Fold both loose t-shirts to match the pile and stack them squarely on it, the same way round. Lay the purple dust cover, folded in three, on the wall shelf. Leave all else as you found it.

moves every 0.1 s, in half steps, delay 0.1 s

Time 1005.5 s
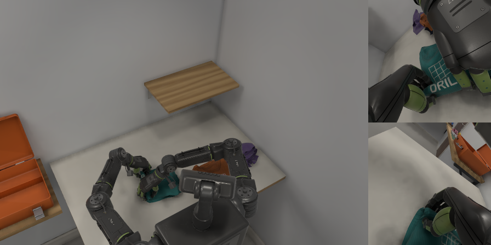C545 R477857479500600500406500466022t515531623i521567626m504568625r487567622l472569609e571797502 L464858509500600500412500453014t516463621i521435624m504433624r487434622l472432610e433801427

Rt500505499i500493498m500498499r500494500 Lt501493498m500503499r500502500l500502500
R502506499t501512497i500490498m500496499l500494500 Lt501494498i500506499m500503499r500503500l500502500
Rt501515495i499491497m500495498 Ll500502500
R500504498i499492498 Li500506499m500502500r500502500l500502500
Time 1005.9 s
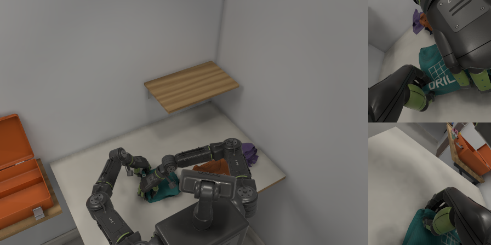C545 R477857479500600500406500466013t515535623i521561625m504565624r487562622l472563609e571797502 L464858509500600500412500453007t516458620i521437624m504436623r487437622l472434610e434801427

R500504498t501512496i499493498m500496499r500498500l500499500 Lt501494498i499507499m500502500
Ri500493498 L497506495m500502500r500501500l500502500
R500504498 Lt501493498m500502500r500501500
R500506498t502512496i500492497r500498500l501499500 Lt501492498i500508498m500503500r500502500l500502500
Rm500497499r500498500l501498500
Ri500492498 Lt501491497m500503499r500502500l500502500
Rl500499500 Li500509498m500503499r500502500
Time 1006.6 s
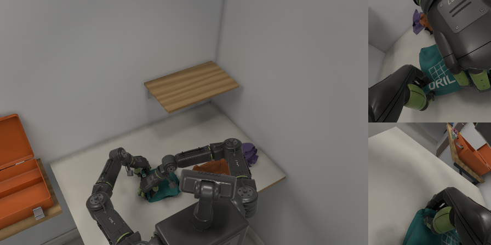C545 R477857479500600500406500466008t515539622i521561625m504562624r487559622l473560609e571797502 L465858509500600500412500453005t516458621i521437625m504438624r487440622l472438610e434801427

L497506497t501491496
Ri499491497r500498500 Lm500503499
Rt501512496l500499500 Lt501490496l501501500
Li499509497m500503499
Rm501497499
Ri500491497 Lr500501500
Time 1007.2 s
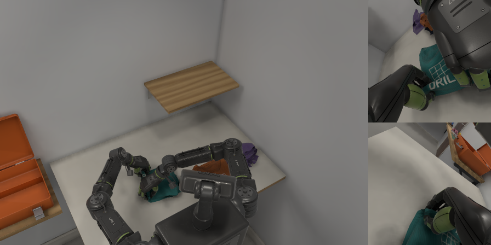C545 R477857479500600500406500466007t515539622i521560625m504562624r487558622l473559609e571797502 L465858509500600500412500453005t516458621i521438625m504439624r487442622l473440610e434801427

hold
Rt502513495
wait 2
R500492498 L497492495
R502478499 L497476495500498502500
R502458499 L500454498
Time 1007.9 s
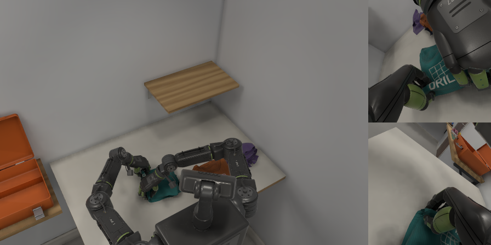C545 R477855479500600499406500466006t516540622i521560625m505561624r487558622l473559609e572796503 L464856509500600499412500452005t516458621i521438625m504439624r487442622l473440610e433800427

R506442499m500497500 L506436499
R512436501502498499500i499491497 L512430501500498500500
R516434504 L514432501500496500500
R521436507500498500500i500490497m500496499r500498499l500499500 L519436505500496500500e503460507
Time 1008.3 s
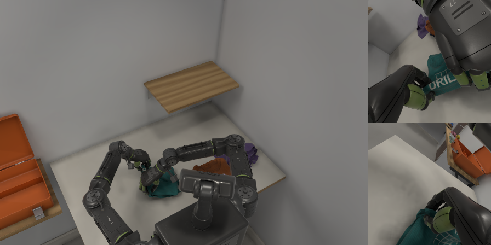C545 R479843480500600500406501465006t515539622i520560625m504561625r487558622l473559609e574790504 L466843510500600500413499451005t516458621i521438625m504439624r487442622l473440610e431793427

R525436508500496500500i500490497 L521438507
R527436508 L525436508500498500500
R527438508500496500500t501513496e525468500 L525438506500496500500
R529440509498496500500t501514495i499490497 L525440506500496500500
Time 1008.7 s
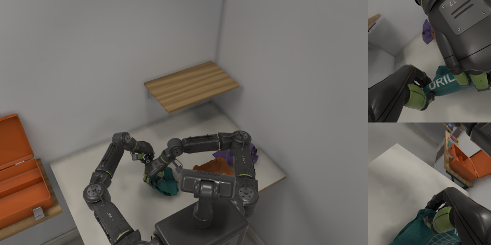C545 R485829482500600500407500463006t516539622i521560625m504560625r487557622l473558609e580783504 L471829512499600500414499449005t516458621i521438625m504439624r487442622l473440610e433785429

R530442511500496498500l500499500 L527442508500496500500
R532444512500496498500i499489497m500496499r500498500 L528442511500494500500
R534442512500494500500 L531442509500494500500
R534442512l500499500 L529444507500496500500
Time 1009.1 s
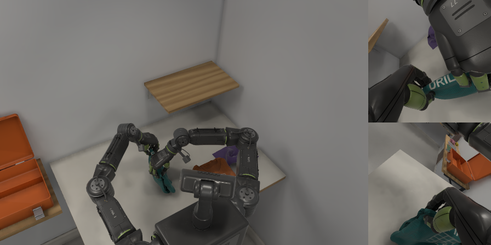C545 R492817485500600500409500459006t516539623i520559625m504560625r487556622l472558609e587779503 L477817514499600499416499446005t516458621i521438625m504439624r487442622l473440610e437778432

R532444512500496498500t502515494i500489496m500496498 L527442506502496500500
R526442510500494498500 L521440505502494500500
R523440507500492498500 L516440502500492498500e519462508
R521438505500492498500 L515438499500492498500e518460504
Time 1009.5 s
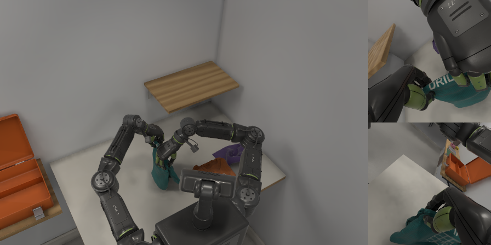C545 R499804487500600500411500455006t516539623i521559625m504560624r487556622l472557609e591775502 L483805516500600500419499442005t516458621i521438625m504439624r487442622l473440610e441771434

R519438505500492500500e507476496 L513438499500492500500
R516448504500494500500 L511448496500492500500
R510462502500496500500 L507462496
R504480499 L501480496500498500500
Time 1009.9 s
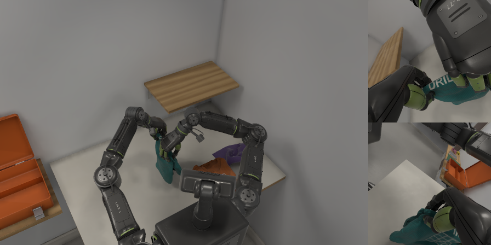C545 R502794488500600500413500452006t516539623i521559625m504559624r487556622l472557609e592771501 L485795516500600500422500438005t516458621i521438625m504439624r487442622l473440610e444765434

R500494498500498498500
hold
R499498496
hold
